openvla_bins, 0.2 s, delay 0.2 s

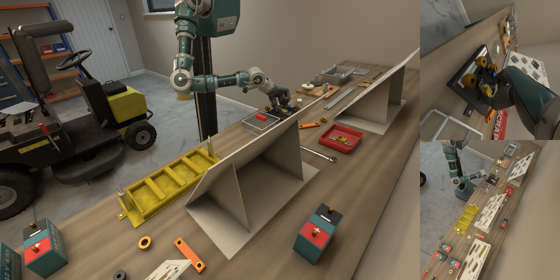R 353 -143 926, 44 89 11, 73 -42 53, 10, tips 14 31 124, 15 67 126, 6 45 62, -10 43 56, -22 42 51. Base. Camera 488, -8 -81 -58

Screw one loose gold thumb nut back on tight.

125 118 130 145 140 142 58 128 131 128 128 127 128 128 127 132 128 127 131 129 127 130 128 128 128
